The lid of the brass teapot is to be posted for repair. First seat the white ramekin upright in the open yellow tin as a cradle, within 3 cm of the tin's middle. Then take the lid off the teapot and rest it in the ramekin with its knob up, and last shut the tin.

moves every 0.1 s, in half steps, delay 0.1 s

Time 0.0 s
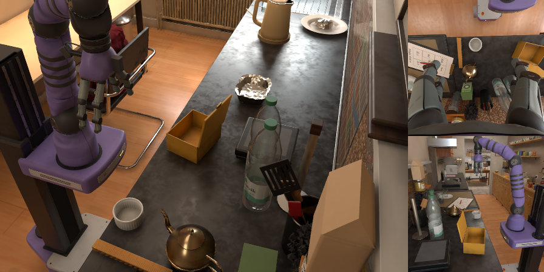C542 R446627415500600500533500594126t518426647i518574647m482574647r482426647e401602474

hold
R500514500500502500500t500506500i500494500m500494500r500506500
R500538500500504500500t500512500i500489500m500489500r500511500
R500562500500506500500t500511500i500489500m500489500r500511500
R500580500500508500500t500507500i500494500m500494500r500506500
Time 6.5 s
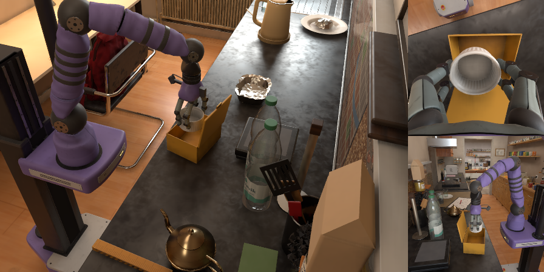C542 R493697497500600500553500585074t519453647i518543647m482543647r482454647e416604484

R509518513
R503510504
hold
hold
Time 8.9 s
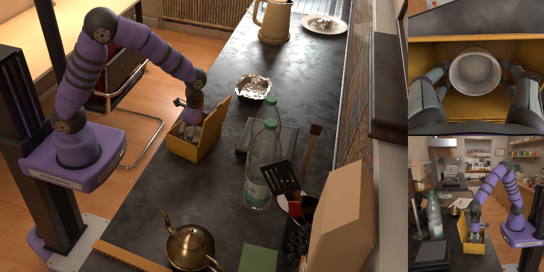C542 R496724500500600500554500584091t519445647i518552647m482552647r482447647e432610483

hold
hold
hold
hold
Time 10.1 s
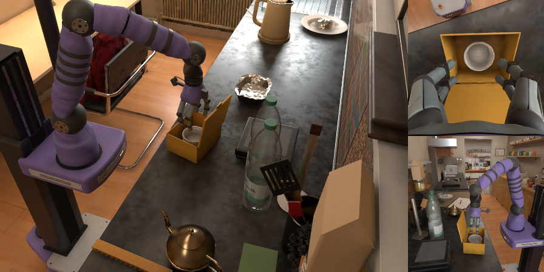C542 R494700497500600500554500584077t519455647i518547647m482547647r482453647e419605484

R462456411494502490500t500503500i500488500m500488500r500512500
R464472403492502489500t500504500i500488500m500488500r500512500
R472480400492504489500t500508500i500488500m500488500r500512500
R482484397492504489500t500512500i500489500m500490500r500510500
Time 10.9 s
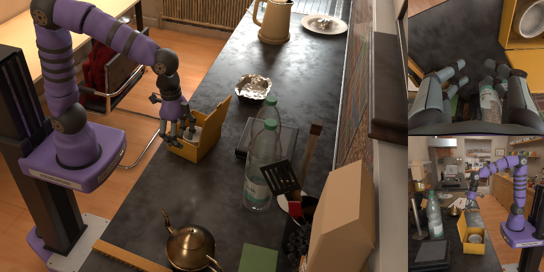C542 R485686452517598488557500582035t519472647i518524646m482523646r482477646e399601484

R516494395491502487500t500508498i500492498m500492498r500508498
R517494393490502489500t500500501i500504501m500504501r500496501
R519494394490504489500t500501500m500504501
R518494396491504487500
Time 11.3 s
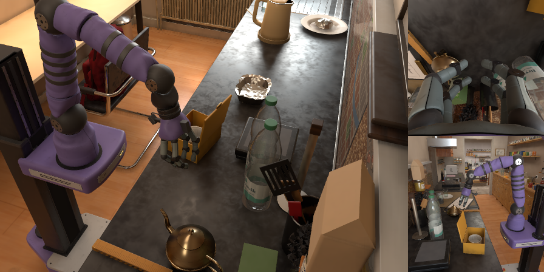C542 R489685428525595481559501581025t519477646i518519646m482519645r482481645e403601479

R516494395491504487500
R516494395491504487500
R519496394490502489500
R518498396490502489500
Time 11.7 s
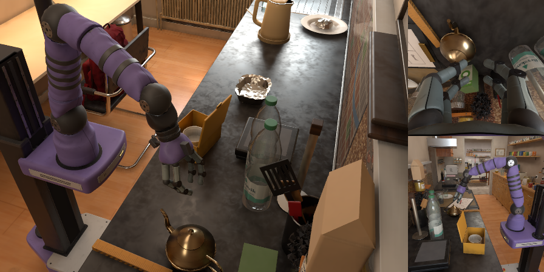C542 R494684404533591474561500579029t519477646i518522646m482522646r482478646e410604472

R515508408492502489500
R513518422494502490500
R510528447
R506532469
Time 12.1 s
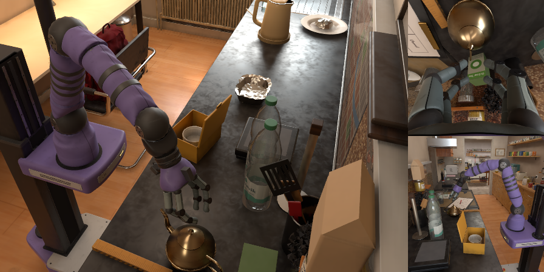C542 R497686384539587469562500579029t519477646i518522646m482522647r482478646e416608461

R502524487
R499512497
R499504502
R499502502
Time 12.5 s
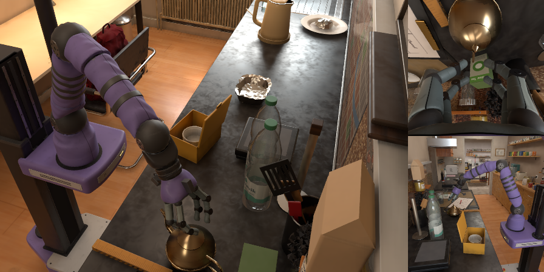C542 R498691382539587469562500579029t519477646i518522646m482522647r482478646e418609458

hold
hold
hold
R500514500m500499500
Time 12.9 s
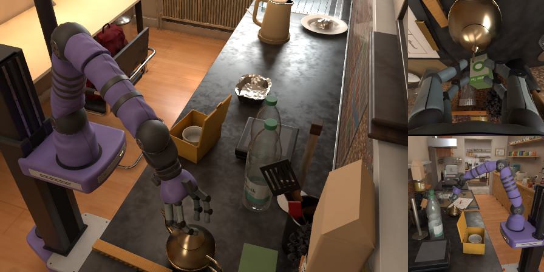C542 R497691382539587469562500579029t519477646i518522646m482522647r482478646e418609458

R498528499t500503500i500494499m500494499r500505499
R497534501t500501500i500498500m500498500r500501500
R497532501t500501500i500497500m500497500r500502500
R497524501t500505499i500493498m500492498r500507498
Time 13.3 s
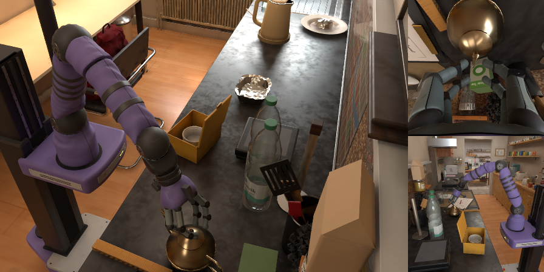C542 R497697382539587469562500579024t519479646i518519646m482519646r482480646e419610457

R500514500t500501500i500499500m500499500r500501500
R499506502t500504499i500495498m500495498r500505499
Rt500498501i500504502m500505502r500496502
Ri500504501m500504501
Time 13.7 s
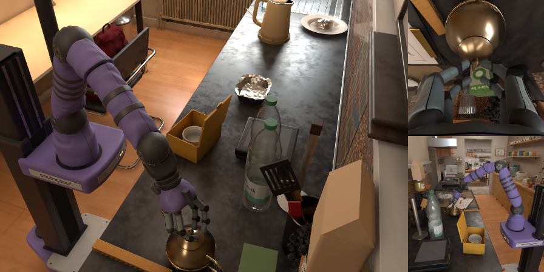C542 R497700382539587469562500579017t519482646i518515645m482515645r482484645e420611456

Rt500500501i500501501m500500501r500500501
Rt500504500i500496500m500495500r500504500
Rt500505500m500495500r500505500
R500500500t500505500i500496500m500495500r500505500
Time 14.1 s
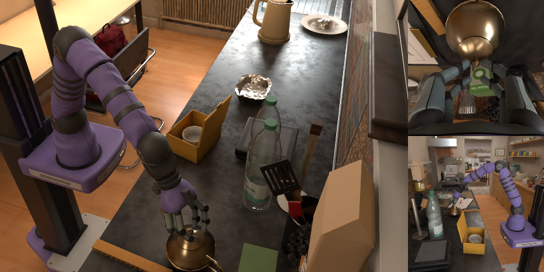C542 R497700382539587469562500579017t519483646i518516646m482515646r482484646e420611456

Rt500505500i500496500m500495500r500505500
Rt499500500i500501500m500495500r500505500
Rm500495500r500505500
Rm500495500r500505500
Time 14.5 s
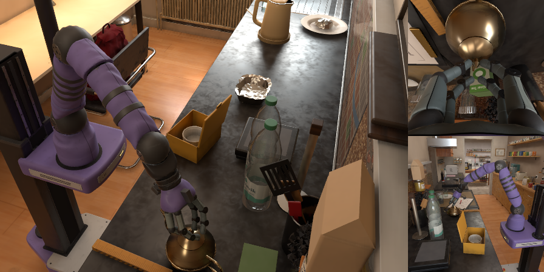C542 R497700382539587469562500579014t518485647i518515647m482510647r482489647e420611456

Rm500495500r500505500
Rt500503499i500497499m500498499r500502499
Rt500507498i500491497m500493496r500508496
Rt500505500i500495500m500497500r500503500
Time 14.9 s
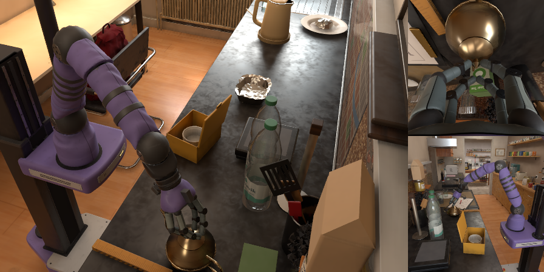C542 R497700382539587469562500579013t518486646i518515646m482506647r482493647e420611456

Rt500502499i500497499m500495498r500505498
Rt501506497i500491496m500490495r500510495
Rt501509495i500485493m500484492r500516492
hold
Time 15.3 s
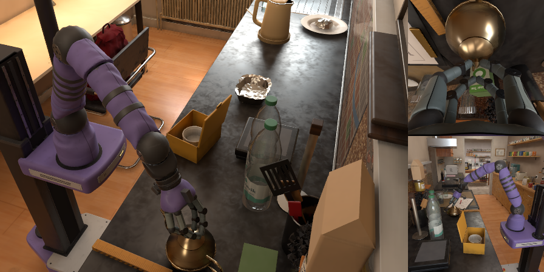C542 R497700382539587469562500579011t518487646i518514646m482505646r482494646e420611456

R500498500t500509496
R500494500
R500486500
R500474500
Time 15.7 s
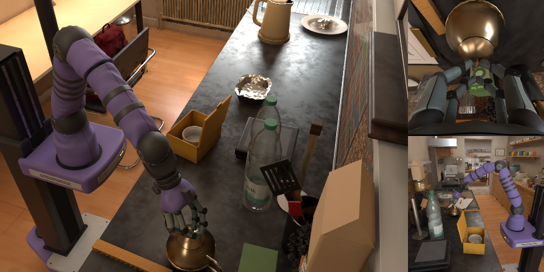C542 R497699382539587469562500579010t519487646i518514646m482505646r482494646e420611456

R500466500
R500466500
R500472500
R500484500
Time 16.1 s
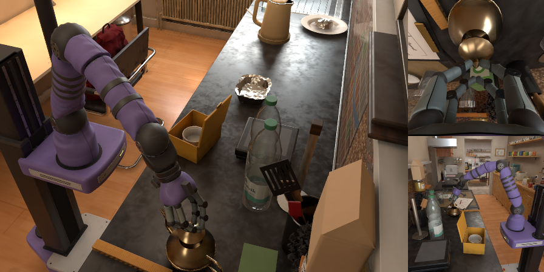C542 R497693382539587469562500579010t519487646i518514646m482505646r482494646e418610457

hold
hold
hold
R496498518
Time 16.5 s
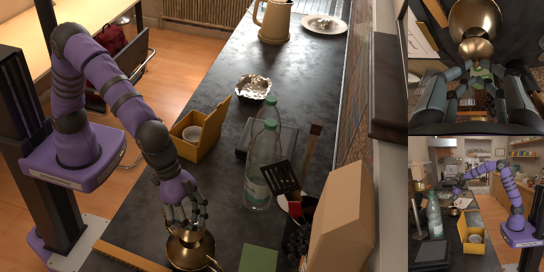C542 R497691382539587469562500579010t519487646i518514646m482505646r482494646e418609458

R493498539
R491496557500498500500i501487495
R487496569i501487495
R487496584500498500500i501487495
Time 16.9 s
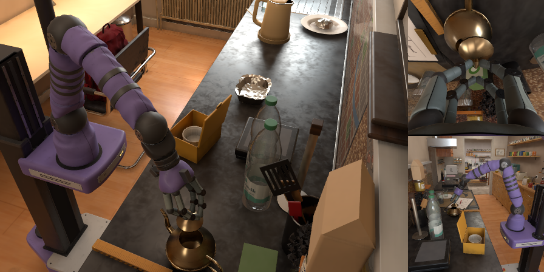C542 R496691391540587469561500579010t519487646i518514646m482505646r482494646e415607463

R486496595500496500500i501487495
R484496599i502486495
R484496599502498501500i502486495
R484496599502496501500i502486495
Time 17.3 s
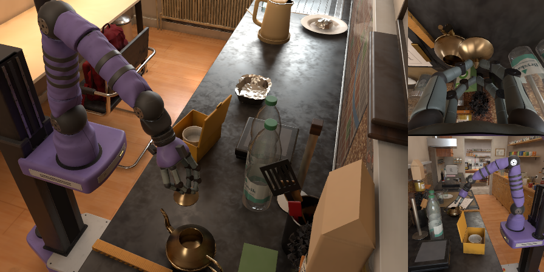C542 R492690412541586470560500580010t519487646i518514646m482505646r482494646e406603474

R484498599i502486495
R484496599500498500500i502486494
R484496599500496500500i502486494
R484496599i502486494
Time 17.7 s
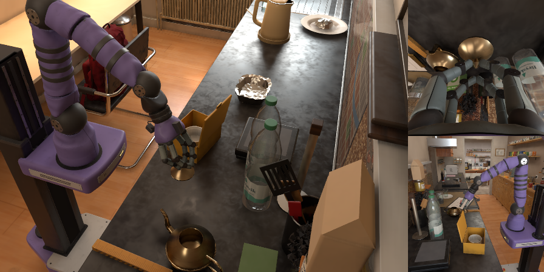C542 R489690435541586471558500581010t519487646i518513646m482505646r482494646e396600484

R487496598502498501500i502487494
R491498600i502487494
R493500599501496503500i502487494
R502500598i502487495
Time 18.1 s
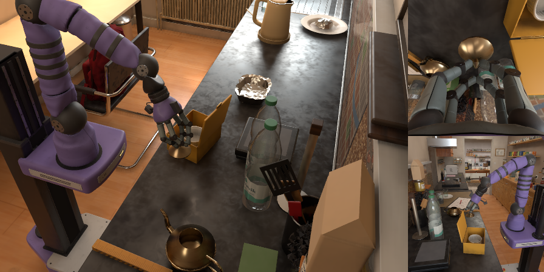C542 R486689457542586472556500583010t519487646i518513646m482505646r482494646e387600491

R511502598502498501500i502487495
R521504596502496501500i503487495
R528504595t499509497i503486495
R536508592501498498500i503486495
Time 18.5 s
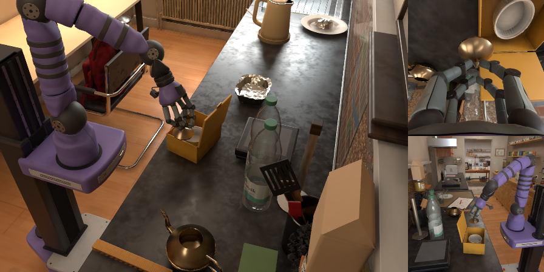C542 R489690479542587473554500584010t519487646i518514646m482505646r482494646e387601492

R539518585i503486494
R532536568i503487494
R522550546502498501500i503487494
R510552525t500510496i503487494
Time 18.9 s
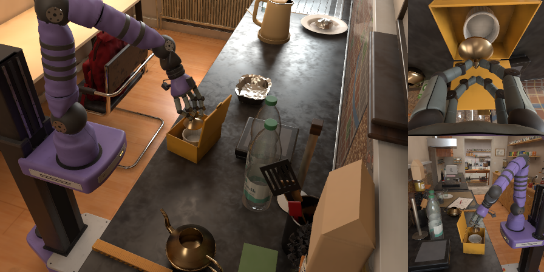C542 R497694494542586473554500584010t518487646i518513646m482505646r482494646e400601489

R505544509i503487495
R501526503i503487495
R500512500i503487495
Ri503487495
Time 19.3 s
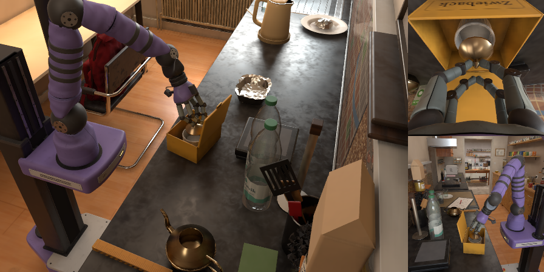C542 R498704498542587474553500585010t518487646i518513646m482505646r482494646e409602487

Ri503487494
Ri503487494
Ri503487494
R500502500i503487495
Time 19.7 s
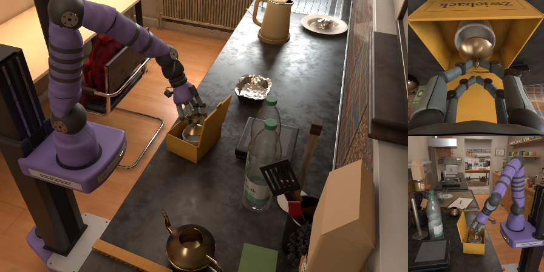C542 R498704498542587474553500585010t518487646i518513646m482505646r482494646e409602487

R498516499i503487495
R498530499i503487495
R500540500i503487495
R500544500i503487495
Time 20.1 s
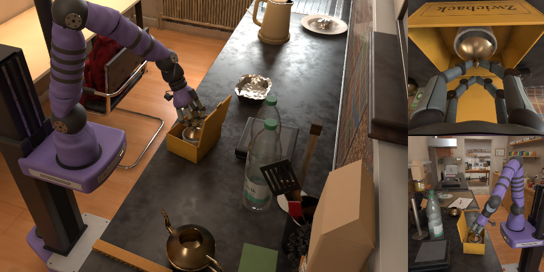C542 R498709498542587474553500585010t518487646i518514646m482505646r482494646e411603487

R498540499i503487495
R498532499i503487495e528508491
R498522499i503487495
R501514498t500507497i502490496m500489495r500511495
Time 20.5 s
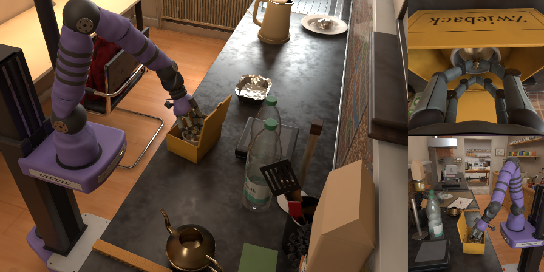C542 R498717498542587474553500585010t518487646i518514646m482505646r482494646e419605485

R500506500t500502499i501496499m500496499r500504499
R498502499t500499500i500501500m500501500r500499500
Rt500499500i500501500m500501500r500499500
Rt500498500i500502500m500502500r500498500
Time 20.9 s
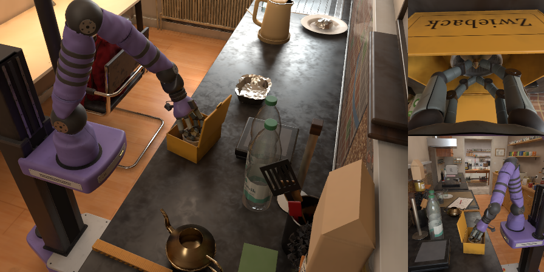C542 R498719498542587474553500585013t518486647i518515646m482507647r482493647e420605485

Rt500498500i500502500m500502500r500498500
Rt500497500i500503500m500503500r500497500
Rt500499500m500503500r500497500
R500496500t500501500i500501500m500507500r500493500
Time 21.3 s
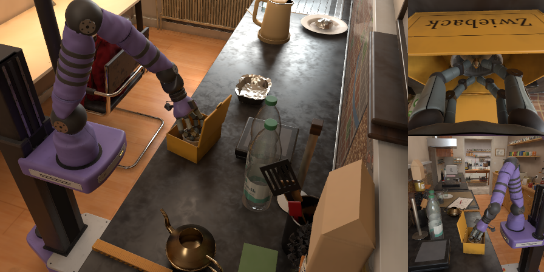C542 R498719497542587474553500585019t518483647i518518646m482509647r482490647e420605485

R500486500t500501500i500498500
R500472500m500505500
R501456498502500505500
R502440496506500512500t501498500i500502500m500504500r500497500
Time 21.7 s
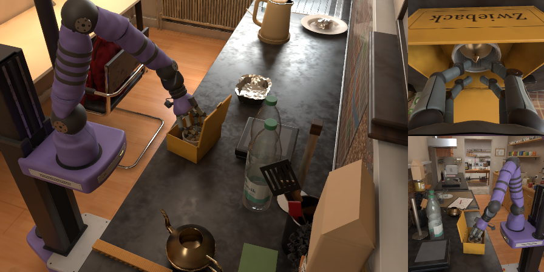C542 R498714497542587474553500585017t518484647i518517646m482515647r482484647e418604485

R506422496510500516500t501492500i500508500m500509500r500492500
R509408495513500519500t500487500i500513500m500514500r500487500
R514404493514500522500t500483500i500517500m500517500r500483500
R518404491515500525500t500483500i500518500m500518500r500482500
